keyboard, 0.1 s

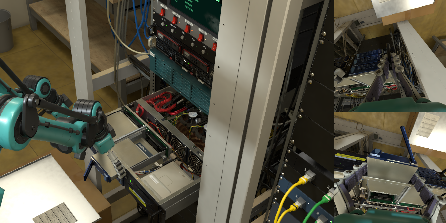R -141 1064 998, 20 97 16, -61 0 79, 116. L -271 1067 1162, 36 89 27, -61 0 79, 7. Camera 1125, 2 64 76, 100 -3 0

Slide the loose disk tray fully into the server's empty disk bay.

R> a2 r8 s2 L> x7
